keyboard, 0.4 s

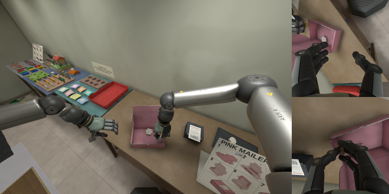R 99 607 305, 0 100 1, -97 0 25, 9, tips 0 -10 144, 23 3 144, 0 16 147, -23 1 145. L -209 540 293, 49 87 9, -85 50 -18, 65, tips 0 42 145, 23 -40 146, 0 -40 146, -23 -41 146. Base. Head 0 41. Camera 736, 0 66 75, 100 0 0

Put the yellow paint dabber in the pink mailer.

R> a89 f14 w18 x9 L> a1
